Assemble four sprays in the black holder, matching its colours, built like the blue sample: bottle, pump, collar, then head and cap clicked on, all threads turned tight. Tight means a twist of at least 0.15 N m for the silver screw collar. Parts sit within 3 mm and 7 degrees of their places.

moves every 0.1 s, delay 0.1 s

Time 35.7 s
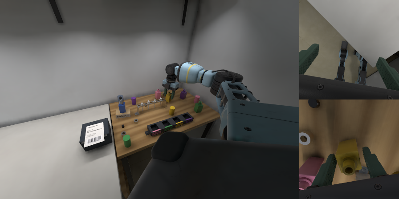C534 R540603414500600500571500430037e584544351 L418546244500600500554500584110e405506170 E443534

R500500500500500500463
hold
hold
R500494499
R501486497500498500500
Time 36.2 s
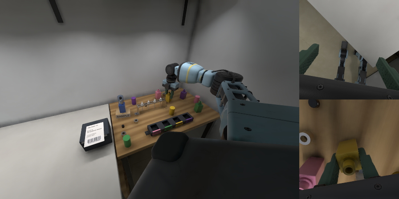C534 R540602414500600500572500430036e584544351 L418546244500600500554500584110e405506170 E443534

R501476490500494500500
R501469481500489500500
R501470474500485500500
R502474470500483500500
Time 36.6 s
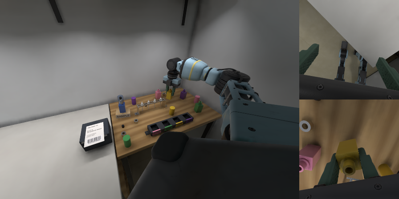C534 R540590407500600500581500442036e590542348 L418546244500600500554500584110e405506170 E443534

R502480469499482500500
R502483468499481500500
R502486468500481500500
R502489468500482500500e516501489
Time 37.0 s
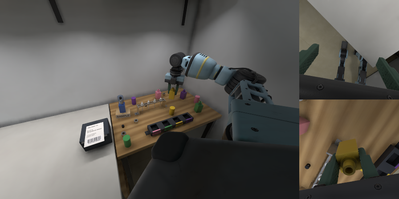C534 R541583393500600501594500466036e598540342 L418546244500600500554500584110e405506170 E443534

R501491468499482500500e515504489
R501494468499481500500e513501489
R502496468499481500500e514498488
R502498468499481500500e512500489
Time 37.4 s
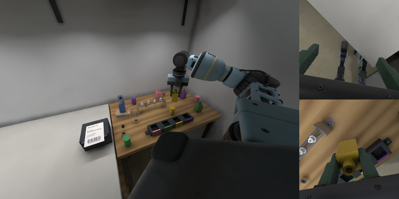C534 R542579379500600500600500493036e605540337 L418546244500600500554500584110e405506170 E443534

R501500468500482500500
R501503468500482500500
R502507468500482500500
R502512470499482500500
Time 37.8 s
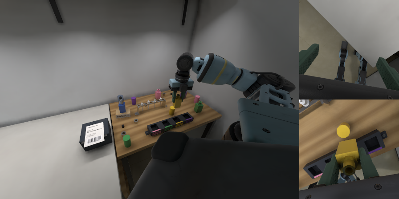C534 R542581366500600501598500521036e610540332 L418546244500600500554500584110e405506170 E443534

R502519474499485500500
R501523480500489500500e507504491
R500521488500493500500e505503494
R500515495
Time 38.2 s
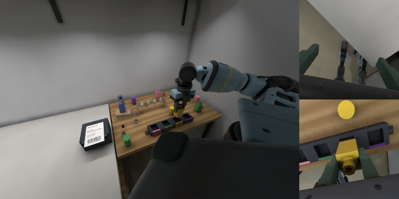C534 R542589357500600500593500538036e614541327 L418546244500600500554500584110e405506170 E443534

R500509499
hold
hold
hold
R500500500500499500500
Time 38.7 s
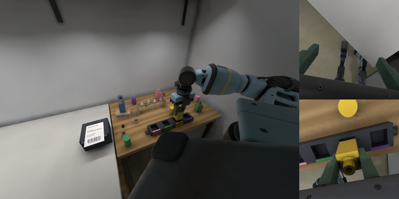C534 R543592356500600500592500538036e614541327 L418545244500600500554500584110e405506170 E443534

R499501500
R499503500
R500504500
R500505500
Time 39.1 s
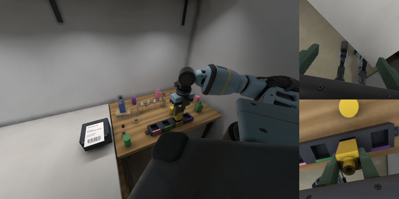C534 R542593357500600500592500539036e614541327 L418545244500600500554500584110e405506170 E443534

R500505500
R500505500
R500505500
R500506500
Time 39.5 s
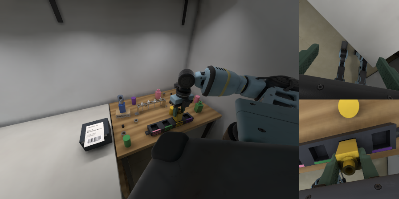C534 R542595357500600500592500539036e614540327 L418545244500600500554500584110e405506170 E443534

R500506500
R500505500
R500505500
R500505500
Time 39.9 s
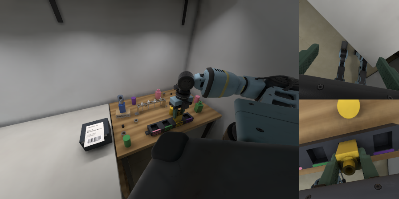C534 R542598357500600500592500539036e614540327 L418545244500600500554500584110e405506170 E443534

R500505500
R500506500
R500505500
R500504500
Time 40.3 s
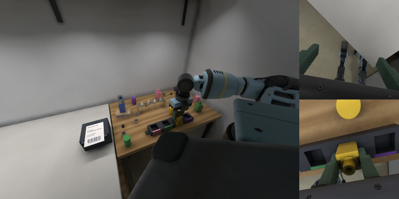C534 R542600357500600500592500539036e614540327 L418545244500600500554500584110e405506170 E443534

R500503500
hold
hold
R500501500500500500513
hold
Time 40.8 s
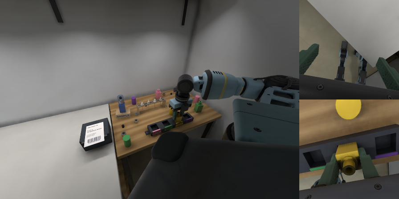C534 R542601357500600500592500539038e614540327 L418546244500600500554500584110e405506170 E443534

hold
hold
R500497500
R500490500
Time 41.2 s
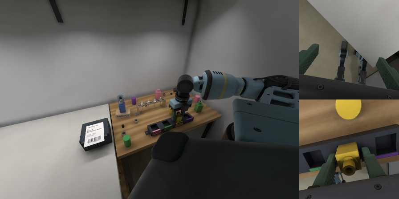C534 R542601357500600500592500539049e614540327 L418546244500600500554500584110e405506170 E443534

R500481500e501502499
R501471500e501503499
R506468503500501500510e503503497
R514471509500502500500e505501494
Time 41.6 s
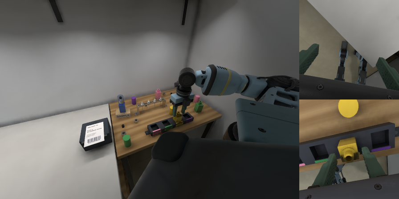C534 R543590357500600500592500538051e615541327 L418545244500600500554500584110e405506170 E443534

R524478515500504500500e507500490
R534485522500506500500e511500485
R541492526500508499500e511500484
R543499528500508499500e510500485
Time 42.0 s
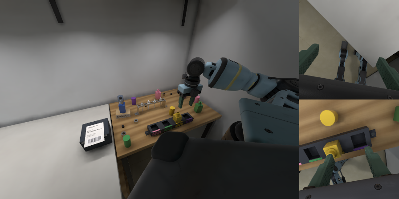C534 R557583366500600500595500531059e619541321 L418546244500600500554500584110e405506170 E443534

R543504528500508500500e508501487
R544507528500508500500e506500490
R542509526500508500500e504501493
R537510524501507500500
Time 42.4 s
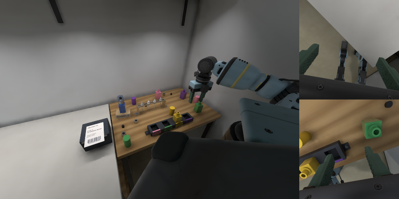C534 R575586377499600499598501519059e621542316 L418546244500600500554500584110e405506170 E443534

R530509519501506499500
R520506513500504499500
R510503507
R503501502
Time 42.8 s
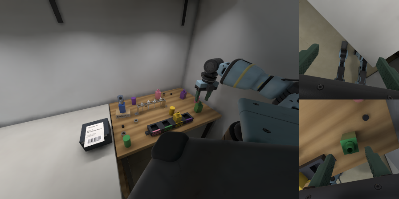C534 R585588383500600499599500513059e621541316 L418546244500600500554500584110e405506170 E443534

hold
R500500500
hold
R500503500
R499507500501498500500
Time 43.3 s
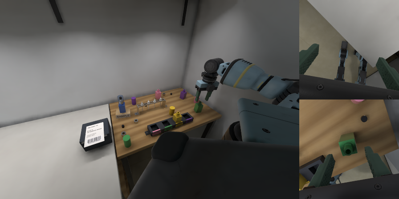C534 R585588384500600499599500513059e622541316 L418546244500600500554500584110e405506170 E443534

R499512501501497500500
R499517501
R499521500e500506500
R500521500
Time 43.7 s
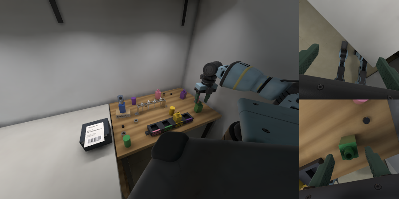C534 R585594384500600500599500516059e622542316 L418546244500600500554500584110e405506170 E443534

R500519500
R500514500
R500510500
R500505500
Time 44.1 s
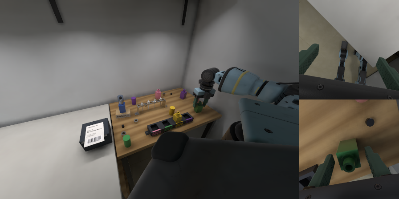C534 R585602384500600500599500516059e622543316 L418546244500600500554500584110e405506170 E443534

R500502500
hold
R500500500500500500460
R500500500500500500460
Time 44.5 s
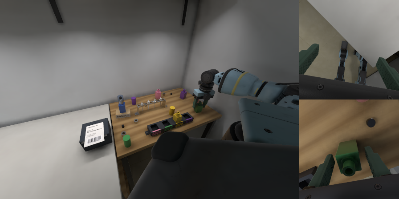C534 R585602384500600500599500516059e622543316 L418546244500600500554500584110e405506170 E443534

R500500500500500500460
R500500500500500500461
hold
hold
R499494500
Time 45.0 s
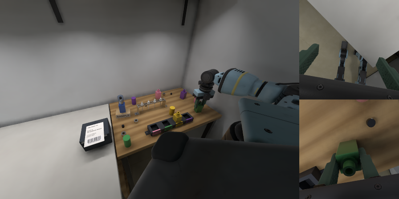C534 R585602384500600500599500516036e622543316 L418546244500600500554500584110e405506170 E443534

R497487499500499500500
R491477494
R484468490500498500500e500498500
R475464485500497500500e499499502
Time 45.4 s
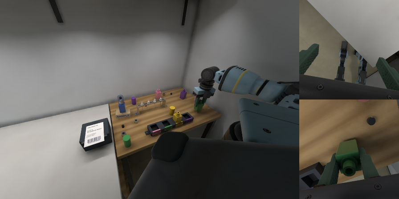C534 R582595382500600500599500517036e622542315 L418546244500600500554500584110e405506170 E443534

R468466481499496500500e496498507
R463470479499496500500e494495510
R460474477500495500500e493489511
R458478475500495500500e491487513
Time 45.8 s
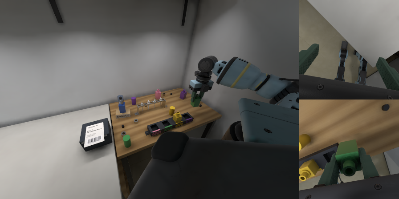C534 R568581374500600501597500523036e620539319 L418546244500600500554500584110e405506170 E443534

R457482475499495500500e489484515
R456487475499495500500
R455491474499495501500
R455498474500495501500
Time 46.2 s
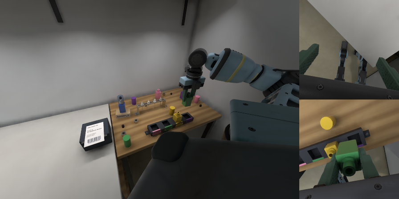C534 R549574363501600500595499530036e614535327 L418546244500600500554500584110e405506170 E443534

R456506475500495500500
R461516478499495500500
R467524482499496501500
R477531487500497501500
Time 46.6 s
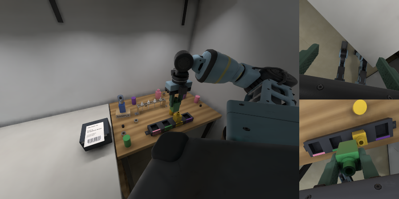C534 R531578353501600500593500537036e605536337 L418546244500600500554500584110e405506170 E443534

R486533491
R493527496
R498517499
R500508500
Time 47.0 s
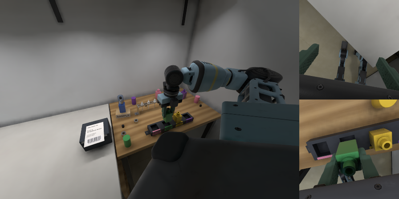C534 R526591350500600500592500539036e602536339 L418546244500600500554500584110e405506170 E443534

hold
hold
hold
R500500500500499500500
R500501500
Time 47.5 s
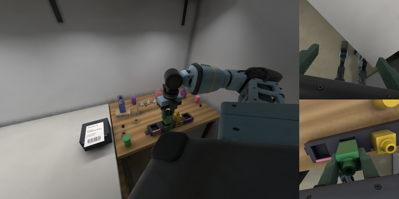C534 R526592350500600500592500539036e602536339 L418546244500600500554500584110e405506170 E443534

R500503500
R500505500
R500505500
R500505500
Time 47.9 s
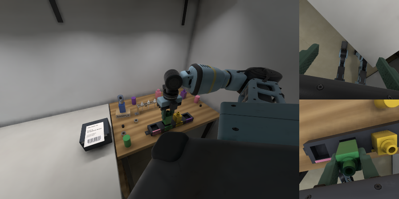C534 R526594350500600500592500539036e602536339 L418546244500600500554500584110e405506170 E443534

R500505500
R500506500e498503501
R500506500e498505501
R500505500e500502500
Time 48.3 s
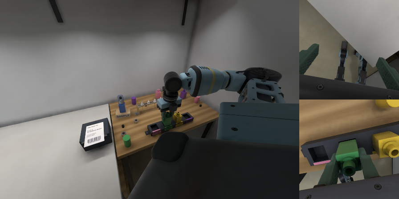C534 R526596350500600500592500539036e602538339 L418546244500600500554500584110e405506170 E443534

R500505500
R500505500
R500506500
R500506500
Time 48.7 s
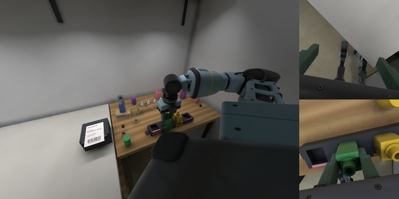C534 R526599350500600500592500539036e602537339 L418546244500600500554500584110e405506170 E443534

R500505500
R500505500
R500505500
R500503500
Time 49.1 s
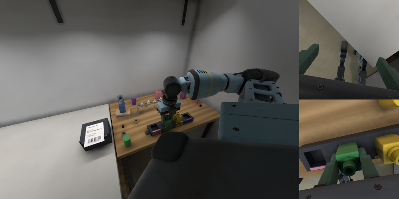C534 R526601350500600500592500539036e602538339 L418546244500600500554500584110e405506170 E443534

hold
hold
R500501500500500500512
hold
hold
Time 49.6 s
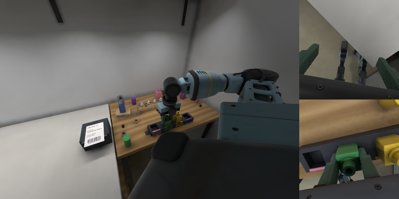C534 R526602350500600500592500539047e602538339 L418546244500600500554500584110e405506170 E443534

hold
R500496500
R500490500
R500482503500501500500
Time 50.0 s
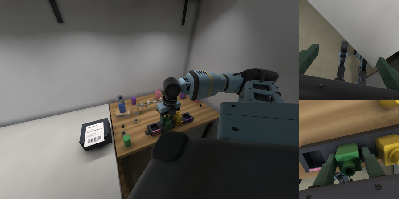C534 R526601350500600500592500539048e602537339 L418546244500600500554500584110e405506170 E443534

R500475509500503500500
R500473520500507500510
R500476534500513500500
R502480544499517500500
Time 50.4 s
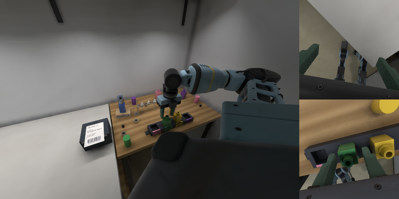C534 R526590356500600500595500532058e601537340 L418546244500600500554500584110e405506170 E443534

R504485547499518500500
R507489546500518499500
R510492545501519499500
R512495543501519500500
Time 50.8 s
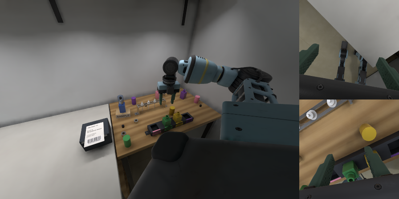C534 R528584376500600499600500505058e597538343 L418546244500600500554500584110e405506170 E443534

R515497541501518500500
R518498540501518500500
R521498538500519500500
R524499536500519500500
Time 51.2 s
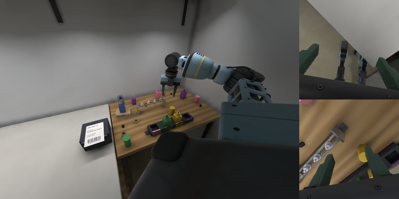C534 R535583394500600499597500478058e594539345 L418546244500600500554500584110e405506170 E443534

R526501535501518500500
R529502534501518500500
R532503532501519499500
R534503530501519499500
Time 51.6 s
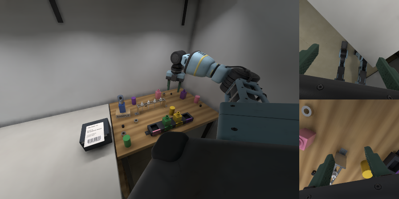C534 R547583408500600499587500451058e592540347 L418546244500600500554500584110e405506170 E443534

R537504528501518500500
R539506526500518500500
R538508522500516500500
R530509517501513500500
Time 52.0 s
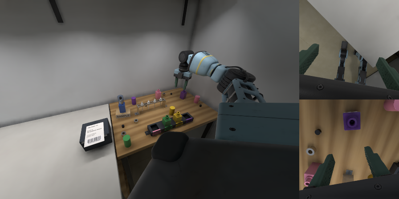C534 R563585420500600499571500429058e589541349 L418546244500600500554500584110e405506170 E443534

R521508511501509499500
R510506506
R503503502
hold
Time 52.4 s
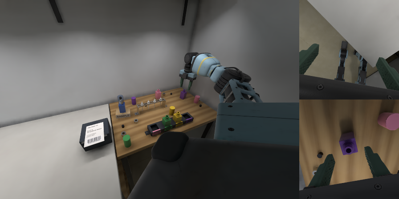C534 R571588424500600500563500422058e588542349 L418546244500600500554500584110e405506170 E443534

hold
hold
R500504500
R500510501
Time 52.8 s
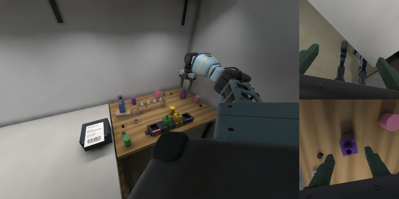C534 R571588424500600500563500422058e588542349 L418546244500600500554500584110e405506170 E443534

R501515500
R500519500
R500521500
R500521500
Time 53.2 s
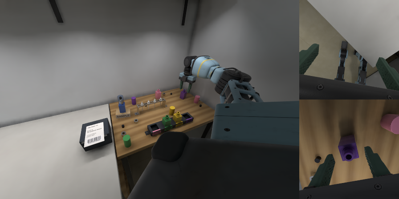C534 R571596424500600500563500422058e588542349 L418546244500600500554500584110e405506170 E443534

R500517500
R500512500
R500507500
R500503500
